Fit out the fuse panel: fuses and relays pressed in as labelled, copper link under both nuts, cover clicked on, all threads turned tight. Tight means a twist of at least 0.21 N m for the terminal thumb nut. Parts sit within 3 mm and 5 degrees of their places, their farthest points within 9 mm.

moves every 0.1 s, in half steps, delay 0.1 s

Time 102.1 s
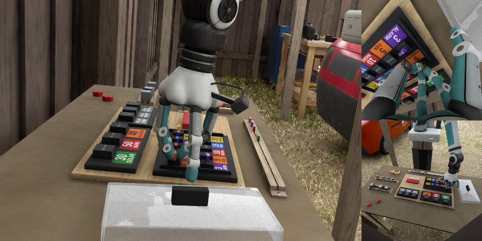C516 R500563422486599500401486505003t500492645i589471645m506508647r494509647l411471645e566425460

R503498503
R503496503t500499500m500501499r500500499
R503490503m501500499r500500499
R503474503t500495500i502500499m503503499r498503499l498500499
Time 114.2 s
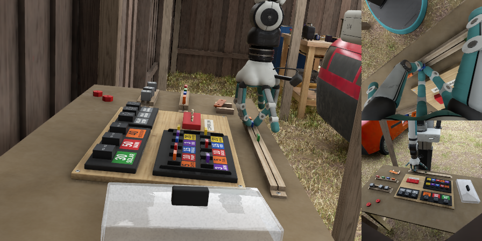C516 R548567502500600500400500506007t500490647i612464629m507509647r492511647l388463629e569405503

Rt500503498m498497498r502498499
R503494503t500508495i498500502m496494495r504495496l503501503
R503478503t500513492i496501504m493491493r506493493l505502505
R501458499t500513492i494502505m493491493r506492493l506502505
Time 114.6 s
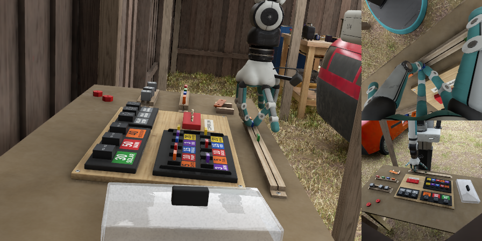C516 R548566502500600500400500506005t500491647i612463630m506508647r493509647l389464630e571403503

R491440486i494502505r506492494l506502505
R480436469i494502505l506502505
R463456444i494502505l506502505
R447480423i494502504l506502504
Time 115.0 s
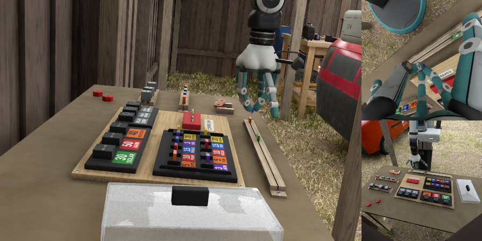C516 R545554498500600500400500506004t500492646i605466635m506508647r493509646l395466636e580396499

R441496412i494502504m493490493r506492495l506502504
R441498412i494502504l506502504
R442500413i493502504l506502504
R442498413
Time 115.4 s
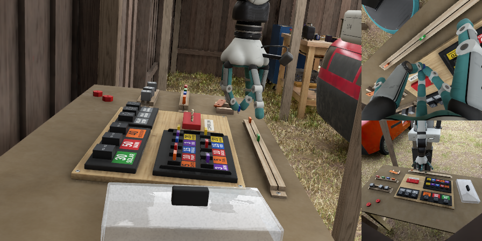C516 R532553479500600501400500506004t500492646i598468640m506508647r493509646l402468641e576400489

R442498413i493502504
R444500414i494502503
R448508424
R458518440
